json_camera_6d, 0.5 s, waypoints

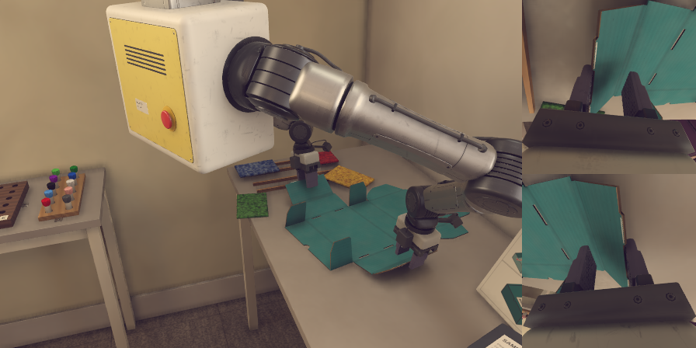R 364 199 1148, -3 80 60, 45 55 -71, 40. L 153 26 1530, 15 95 26, 42 18 -89, 40. Base. Camera 1565, -6 -90 -44
{"right": {"position": [0.364, 0.199, 1.148], "rotation": [0.894, -0.244, 0.375, 0.446, 0.547, -0.708], "gripper": 0.040}, "left": {"position": [0.153, 0.026, 1.530], "rotation": [0.893, -0.242, 0.379, 0.425, 0.176, -0.888], "gripper": 0.040}, "base": [0.000, 0.000, 0.000]}

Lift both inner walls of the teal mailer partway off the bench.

{"right": {"position": [0.330, 0.114, 1.174], "rotation": [0.894, -0.244, 0.375, 0.446, 0.548, -0.708], "gripper": 0.040}, "left": {"position": [0.180, -0.010, 1.446], "rotation": [0.894, -0.240, 0.379, 0.423, 0.175, -0.889], "gripper": 0.040}, "base": [0.000, 0.000, 0.000]}
